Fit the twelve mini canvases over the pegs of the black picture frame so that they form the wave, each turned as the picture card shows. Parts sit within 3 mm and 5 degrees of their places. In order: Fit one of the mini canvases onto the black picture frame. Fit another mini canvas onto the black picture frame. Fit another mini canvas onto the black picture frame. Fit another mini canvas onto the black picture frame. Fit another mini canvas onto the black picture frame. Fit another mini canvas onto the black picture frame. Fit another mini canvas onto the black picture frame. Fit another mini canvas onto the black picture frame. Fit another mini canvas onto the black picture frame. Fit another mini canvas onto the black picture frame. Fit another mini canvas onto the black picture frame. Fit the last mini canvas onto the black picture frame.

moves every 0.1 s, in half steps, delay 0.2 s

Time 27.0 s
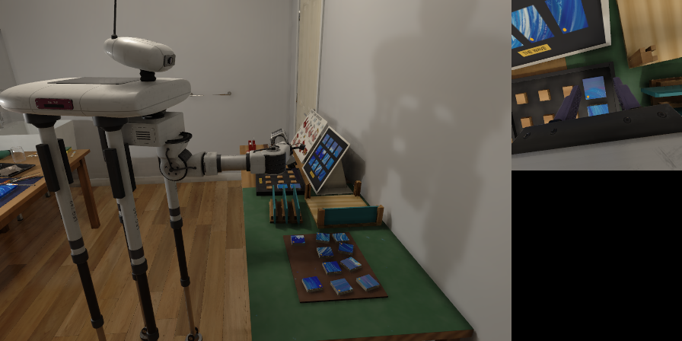C523 R549659610542591504510500400057e512604515

R515480382501478493500
R516490381499476494500
R516494381501476496500
R515496382502476494500
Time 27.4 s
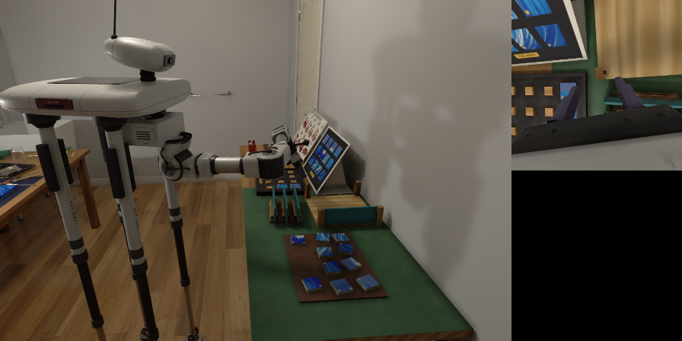C523 R552652586546588512525500403063e505602487

R513498381502474494500
R513498381502472494500
R510498381501470496500
R509498383501468496500
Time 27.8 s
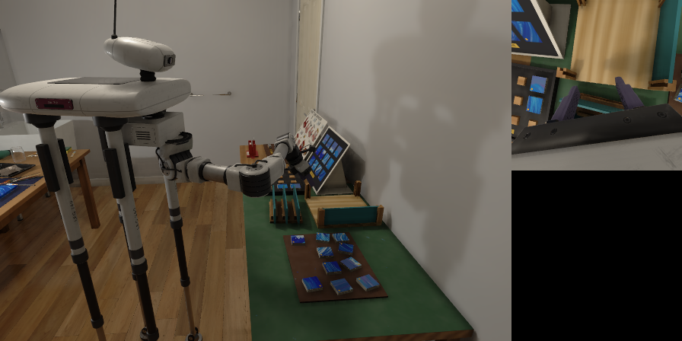C523 R555651560546586522543500410063e489605462

R509498383504466495500
R509500383504462495500
R507500381503460497500e426544457
R507500381503458497500
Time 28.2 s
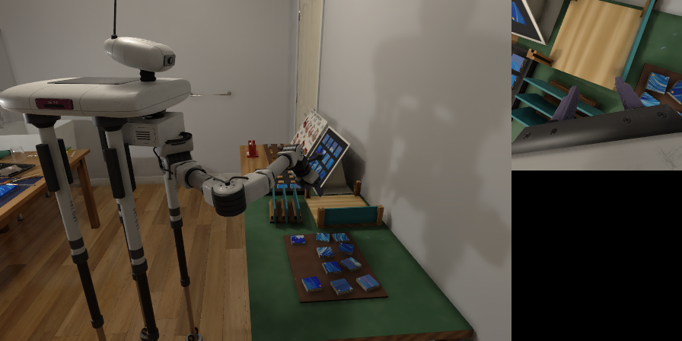C523 R557650534542584535564500423063e470611446

R505508382503456497500
R503518383503452497500
R501532389504450498500
R499548398504446498500
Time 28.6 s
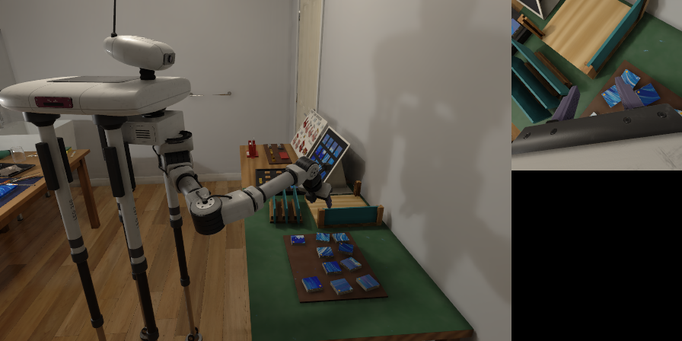C523 R558651509531582549585500447063e460620441

R498564415501446498500
R497574435501448498500
R496566455503456500500
R496548473500470500500
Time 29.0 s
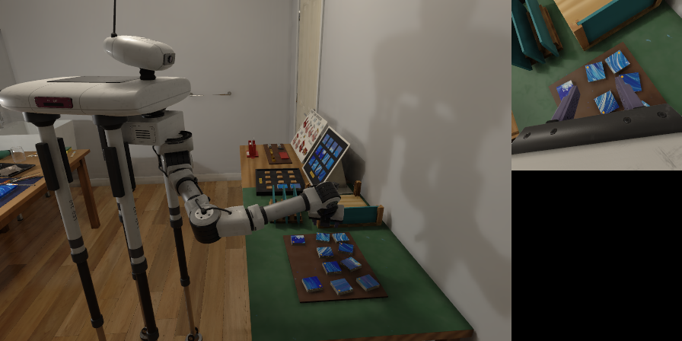C523 R557662488510579560599500483063e464627445

R496528489498484499500
hold
R500502500499498502500
hold
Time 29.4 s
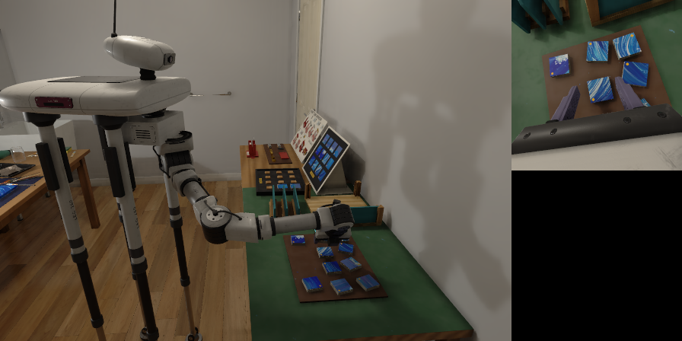C523 R556671483499579562600499502063e467629447

hold
R502526507
R503552513
R503556513
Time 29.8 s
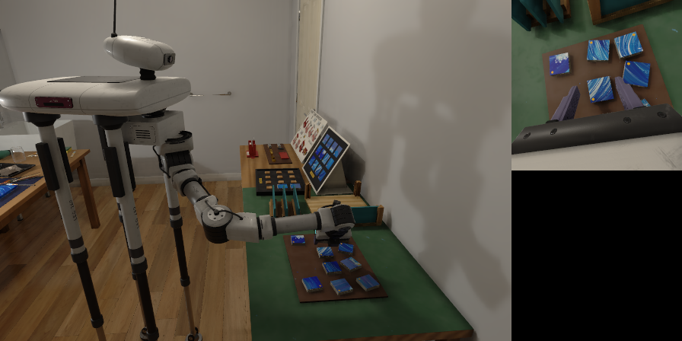C523 R557672483498579561600500503063e468629448

R502540504500498500460
R500522500498498499460
R500510500498500499460
hold
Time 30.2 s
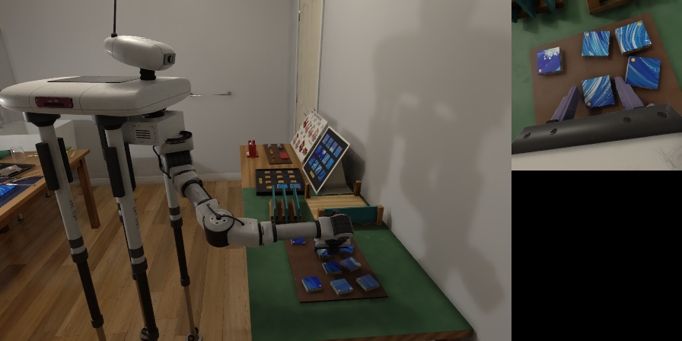C523 R557682485497579562600500504063e469633450

R500500500500500500460
R500500500500500500490
R500500500500500500490
R500500500500500500490
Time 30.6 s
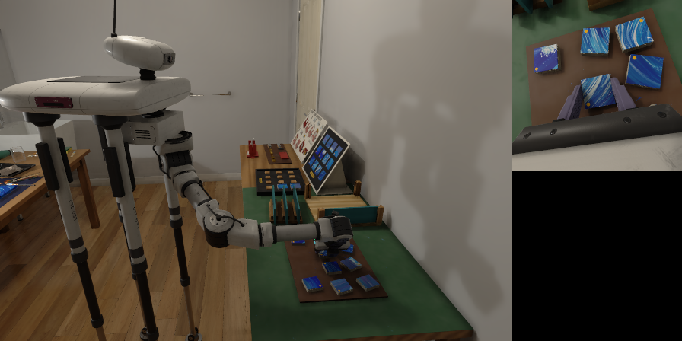C523 R557683485498579561600500504049e468633450

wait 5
R500474500
R498446506500504500500
R491420526500516500500
R483406551503526500500
R478406570503532500500
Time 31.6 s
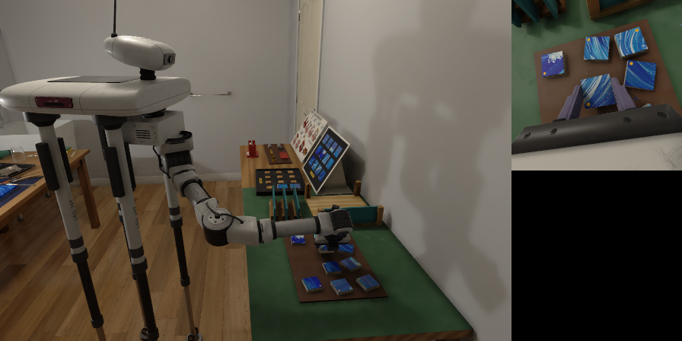C523 R557675486500579561600500501049e468631448

R475416583503536500500
R470436595503536500500
R467454605503534500500e477492486
R465472611503534500500e492490494
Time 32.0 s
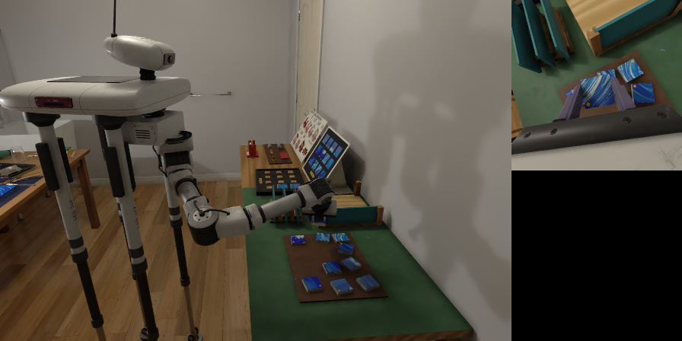C523 R552656502515579560597499476049e459626442

R465484614503534500500e500486497
R465490614503534500500e513480503
R464496616503532500500
R464500616500532500500
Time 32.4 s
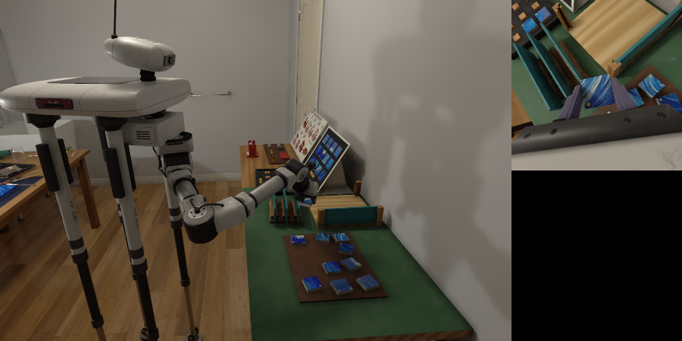C523 R544650529532578554586500450049e458622441

R465498614500532500500
R465498614502532501500e582482545
R465498614503532500500
R467498615501532498500
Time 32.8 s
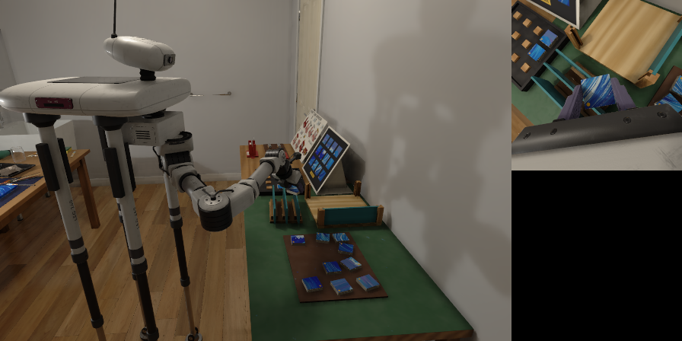C523 R537650551542578546574499433049e467616444

R468498614500532500500
R468500614502532501500
R468500614502532501500
R467502615500532500500
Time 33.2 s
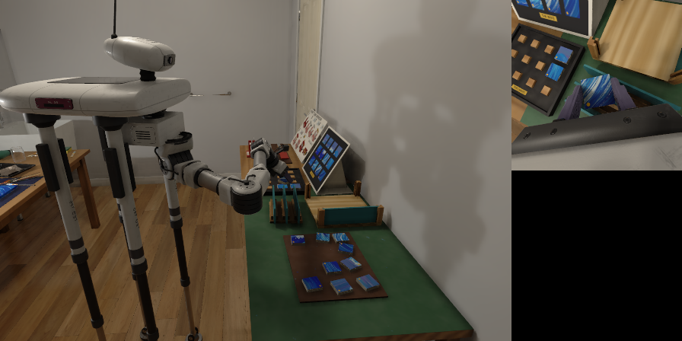C523 R529650579553578534554500416049e495613469

R465508614500532500500
R466518612502530501500
R468530611502530501500
R469546607500530500500e515508661
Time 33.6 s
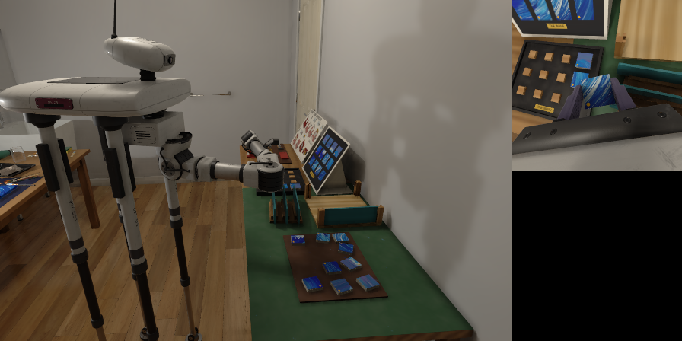C523 R522651600559578522536500407049e508611496

R471556601500528500500e500496651
R473564589502528501500e488504633
R476568576500526503500e483498611
R485558553500518503500e483498580
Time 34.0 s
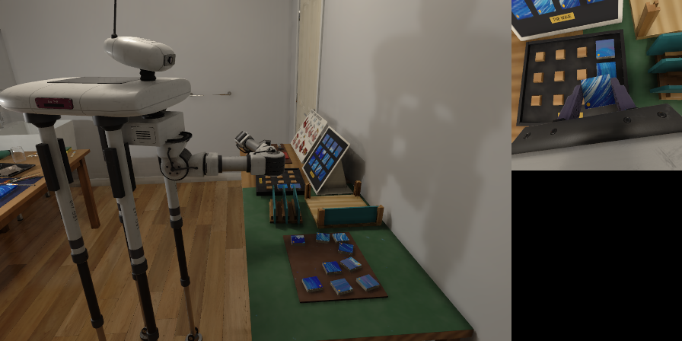C523 R515663625562578507511500401049e511613537

R492536532502510501500e487506547
R495518512e494514516
Re499506504
R500500500500500500500
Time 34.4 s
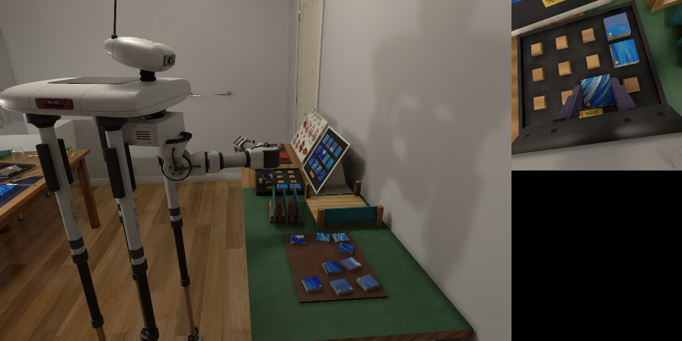C523 R513672633562579501502500400049e508614549

hold
R500502500
R506514502
R510528503
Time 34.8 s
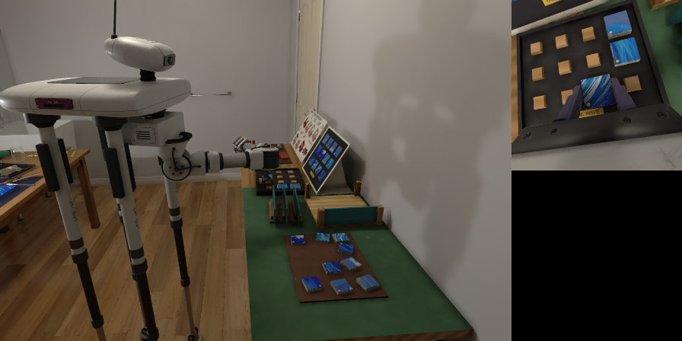C523 R513673633562579501502500400049e508614549

R507528504
R503522500
R498518499
R500516500
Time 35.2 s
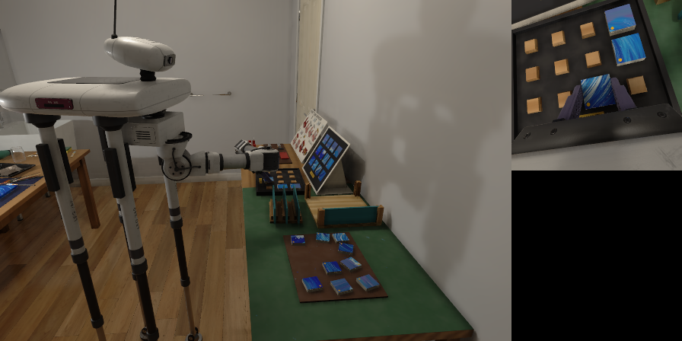C523 R514678633562579501502500400049e508617549

hold
R500504500
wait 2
R500504500500500500510
R500504500500500500508
hold
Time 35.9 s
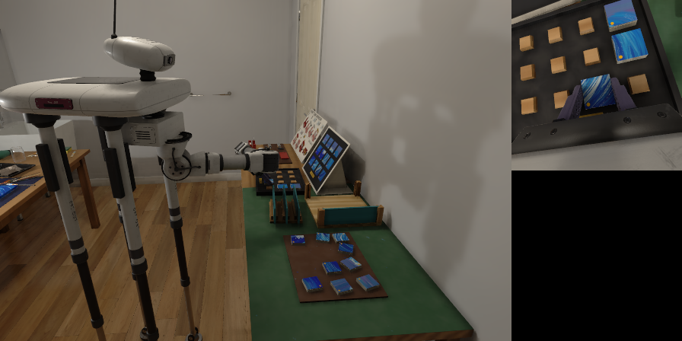C523 R514680633562579501502500400049e507618549

hold
hold
hold
R500488500
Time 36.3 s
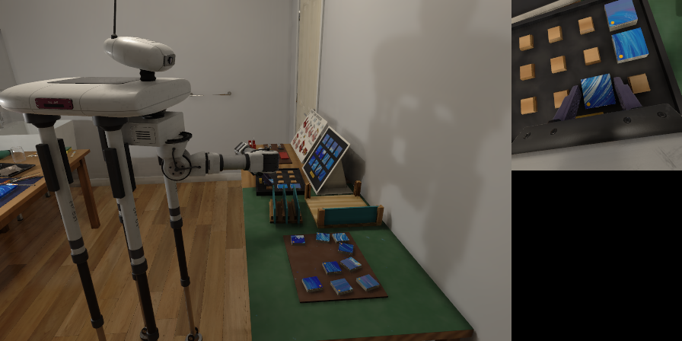C523 R514680633562579501502499400057e507618550

R501462498
R505438481500494503500
R511424449499484507500
R517420423500474510508
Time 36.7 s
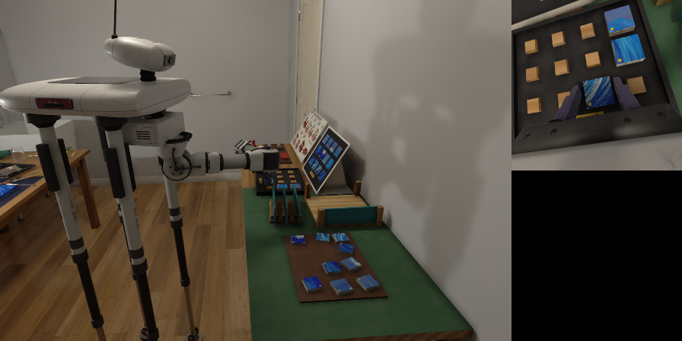C523 R515673632561579502503500400057e509614547

R520424413498470512500
R520438404498470512500
R520452397495470512500
R521466390495470512500
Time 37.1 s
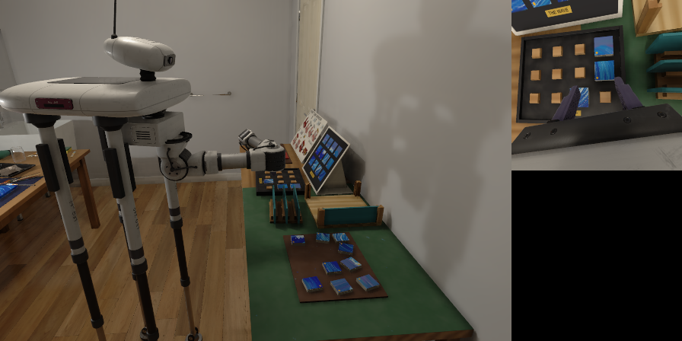C523 R519657614553584513524500403065e512605520

R522476386495468512500
R521486384494468511500
R519492383494470511500
R520496382495470509500
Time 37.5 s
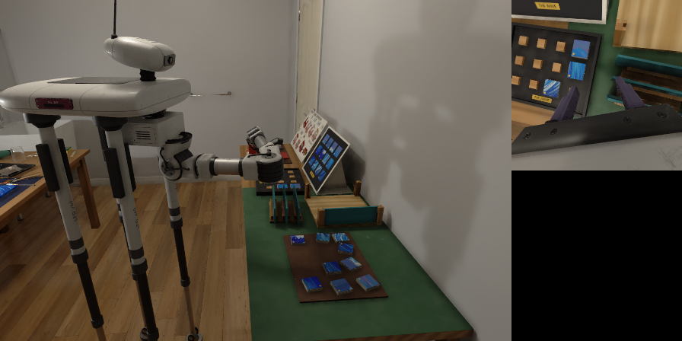C523 R523651590542588521546500411065e505603488

R520498382494470508500
R520500382492470509500
R522502383492470509500
R523502381492468506500
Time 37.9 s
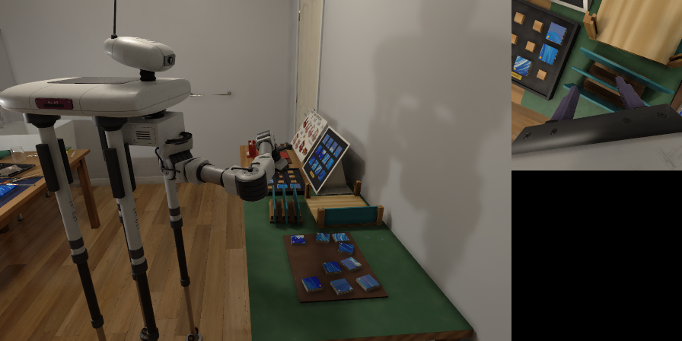C523 R527650564531592526565500424065e489606462

R523502381493468505500
R525500383493470505500
R526500384493470505500e443514463
R527500382492470504500e450516469
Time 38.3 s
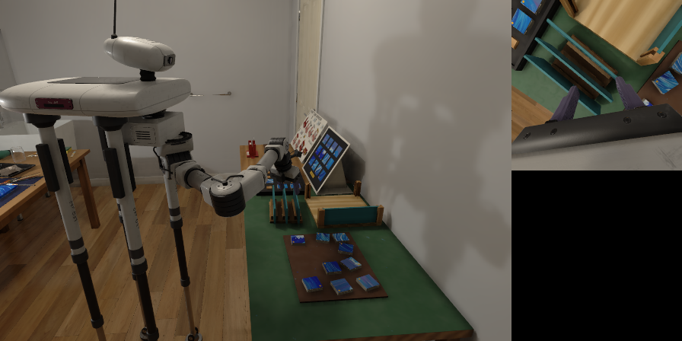C523 R532650538521594528580500440065e472609447

R529502381492470504500e457510477
R530500382493468502500e466504482
R531498385493468502500e476498488
R529504384493470502500
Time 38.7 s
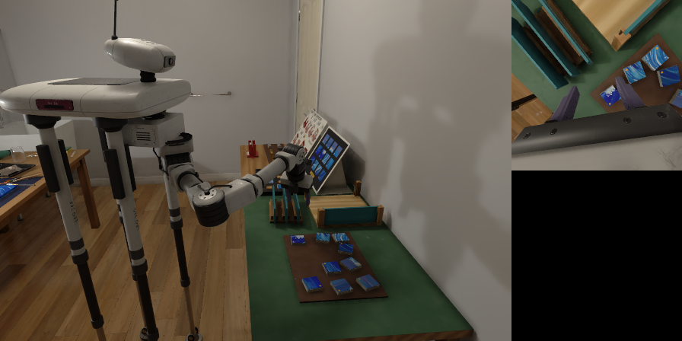C523 R539650513512595527592500460065e463611442

R533504382494470501500
R535510383494470501500
R535516386494470501500
R535524389494470501500
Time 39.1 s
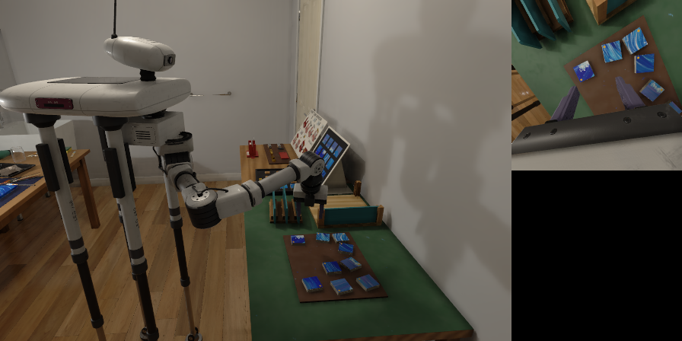C523 R545652487505596526598500482065e460611441

R535530389494470501500
R537538390494470501500
R538548394496470499500
R536556400496470499500
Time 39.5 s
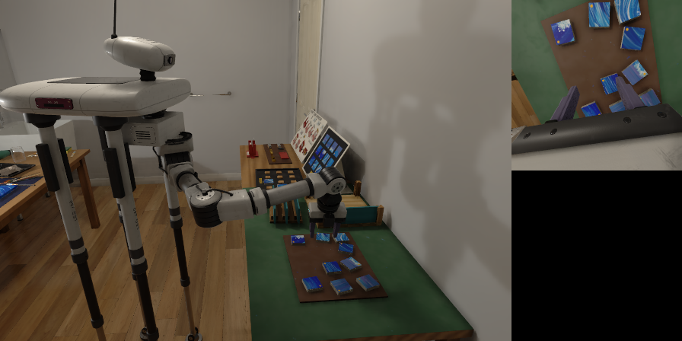C523 R553658463499597524600500504065e464612443

R534560409494472498500
R529552428494476498500
R520538454496484499500
R512522476498492499500
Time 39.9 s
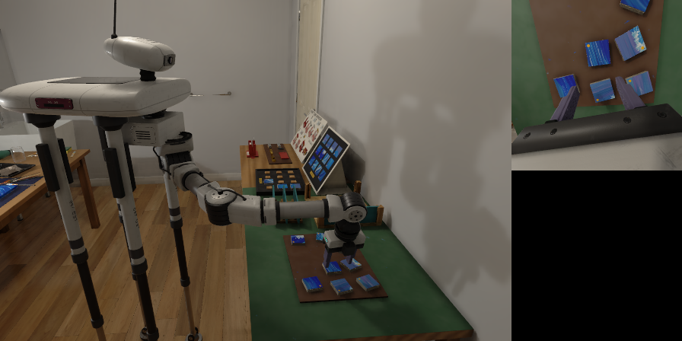C523 R558669445495598522597500523065e472613447

R506510492498496499500
hold
hold
hold
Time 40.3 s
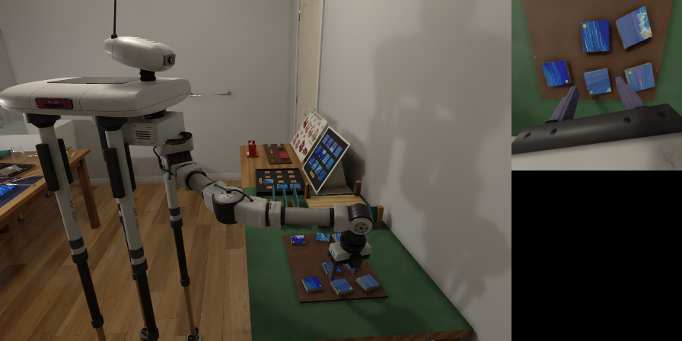C523 R560673441494598520596500529065e477615451

R501526498
R500550497500502500500
R498554499
R500540500500502500460
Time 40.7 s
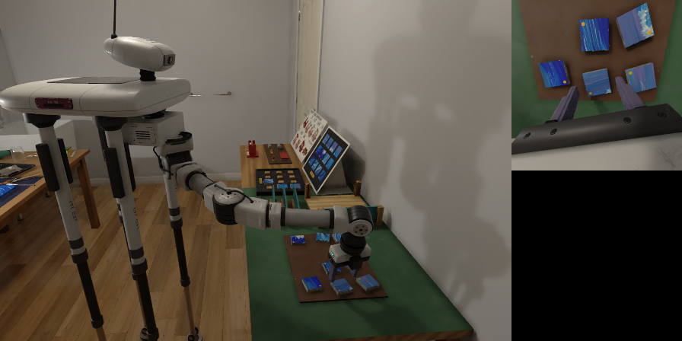C523 R560678440494598520596500528065e477617451

R500522500498500499460
R500510500498500499460
R500504500500500500500
hold
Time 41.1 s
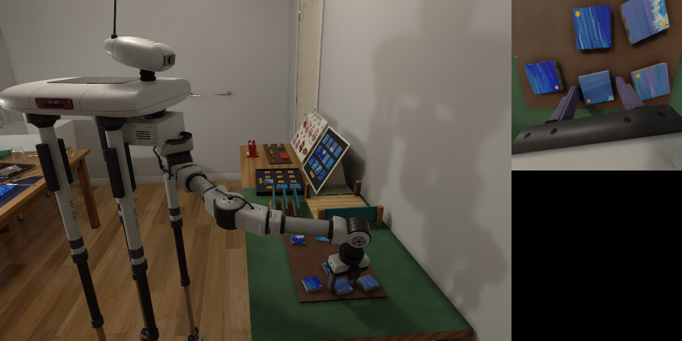C523 R560684440495598520596500528065e477620452

R500500500500500500460
R500500500500500500490
R500500500500500500490
R500500500500500500490
hold
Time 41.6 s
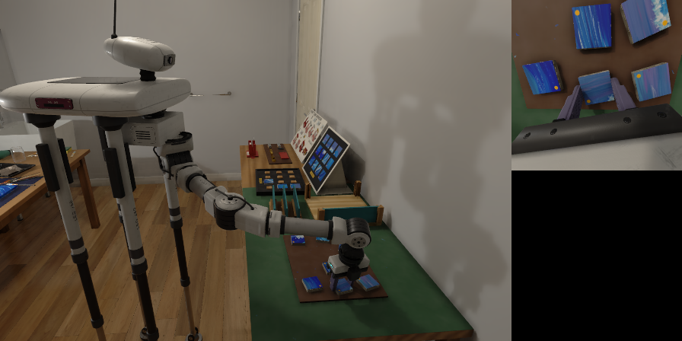C523 R560684440494598520596500528049e477620452

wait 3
R502472501
R499440504
R496410517500506500500
R495396535502510501500
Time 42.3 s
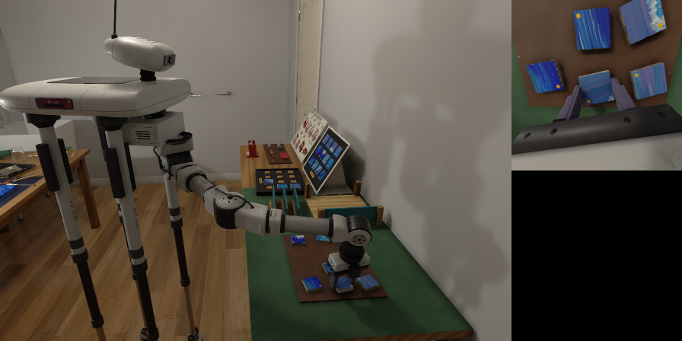C523 R561680440495598520596500528049e477619452

R491402560502512501500
R491422586503514500500
R488446605503516500500
R488466618503516503500
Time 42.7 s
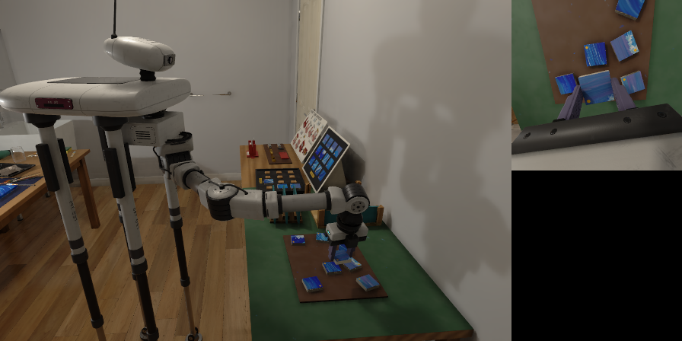C523 R559658453497598520598499519049e472609447

R489480623503516503500e498506499
R490488624503516500500e504510501
R490494624503518500500e511508506
R489496626503518500500
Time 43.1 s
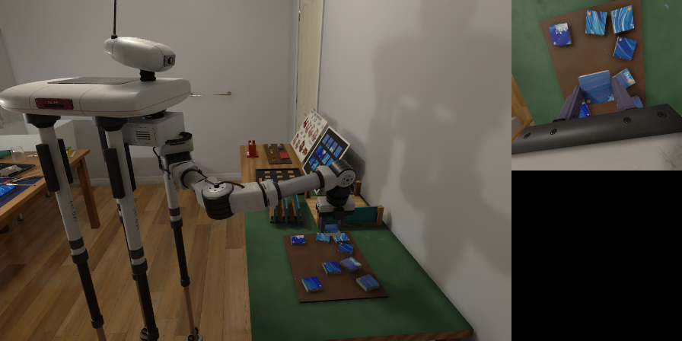C523 R557652479499598522600500507049e471609446

R489500626502520501500
R492502626502520501500
R490502624503520500500
R490500624501522498500
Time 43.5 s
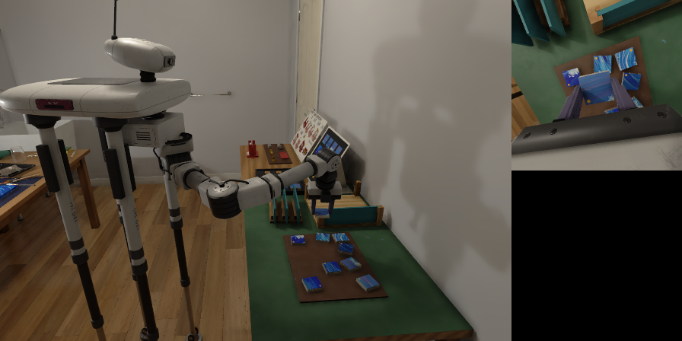C523 R555652502501597522600500494049e474609449

R492500623501524498500
R490502624503524500500e548500542
R490502624502524501500
R492500623500526500500
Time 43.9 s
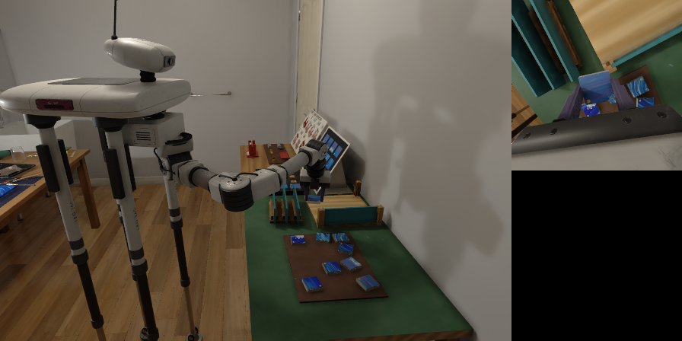C523 R552652533506597522597500475049e485607458

R494500623501528498500
R492500623501528498500
R492500623500530500500
R492500623500530500500
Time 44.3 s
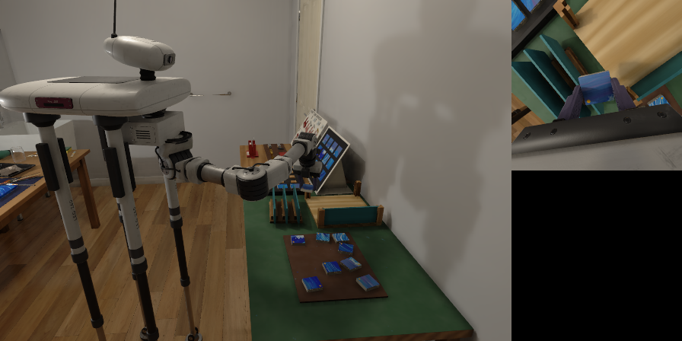C523 R551652560511597521590500456049e497604472

R493500624500532500500
R494500623500534500500e542492603
R494502623500534500500
R494502623501536498500
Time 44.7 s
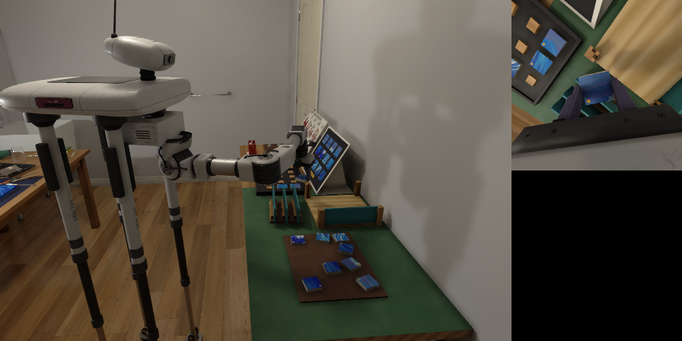C523 R549652583514597517579500438049e505601487

R493504621501538498500
R493508621500538500500
R494516620502540501500
R494524620502542501500
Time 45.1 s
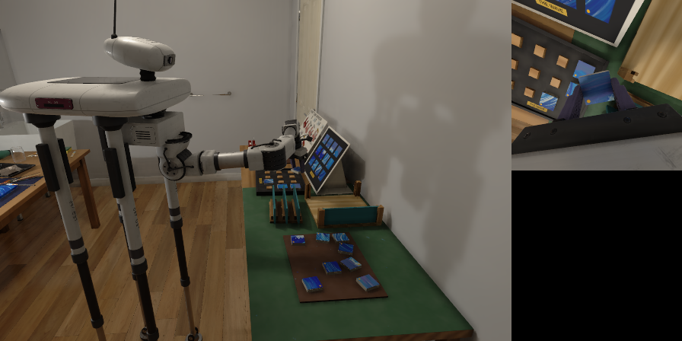C523 R548653613518598512556500417049e512599520

R494534617500544500500
R495544610500544500500
R495560597500544500500
R499568580500542500500
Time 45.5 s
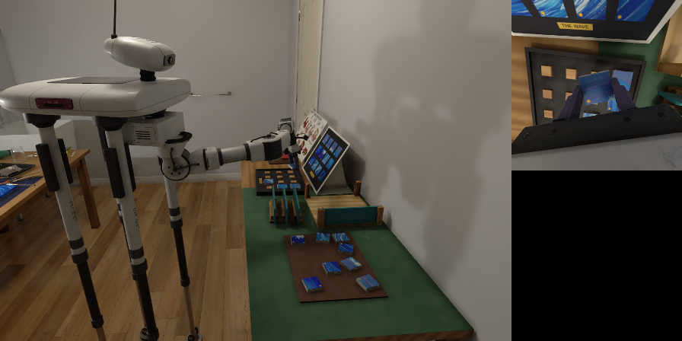C523 R546660638520598505527500404049e508602549

R501560552500532500500
R501542527501520498500
R501520508501510498500
R502506501
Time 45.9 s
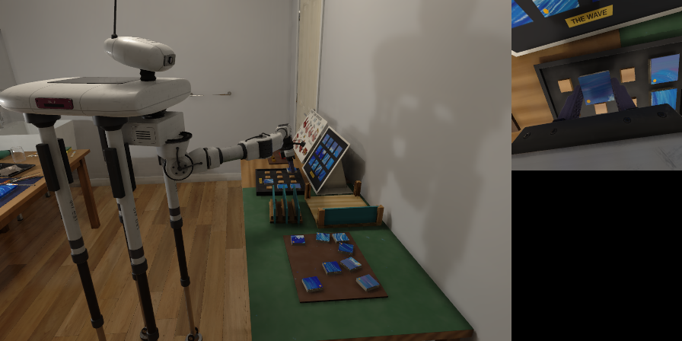C523 R546672650521598500503500400049e501609567

hold
hold
R503518497
R504534495
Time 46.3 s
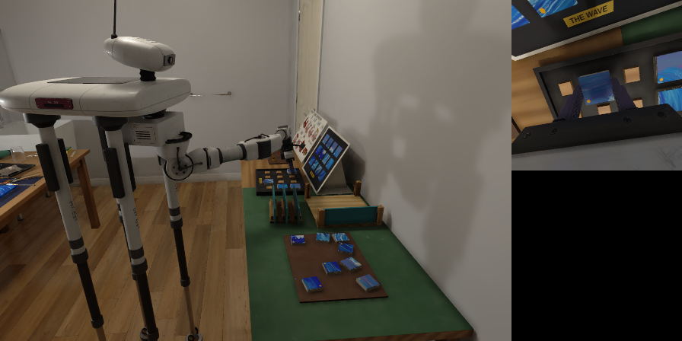C523 R546673651521598500502500400049e500609567

R504534498
R503522500
R500518500
R500516500
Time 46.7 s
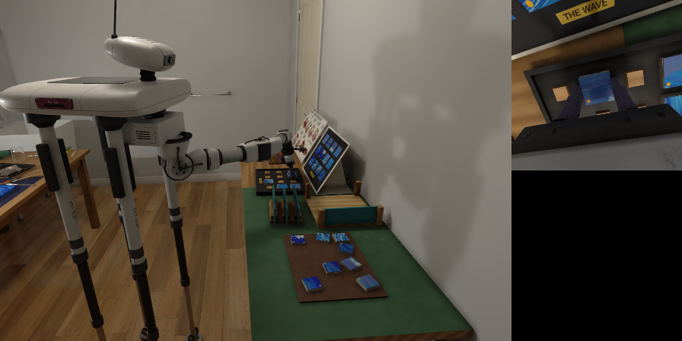C523 R547679650521598500502500400049e500612567

hold
hold
R501506498500500500510
R501506498500500500508
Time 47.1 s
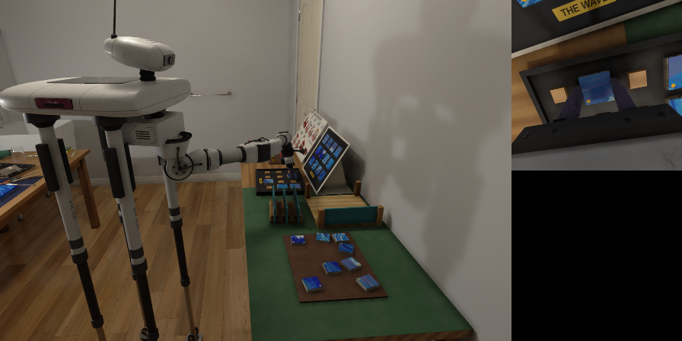C523 R546681650521598500502500400049e500613568

hold
hold
R500504500
hold
R500492500
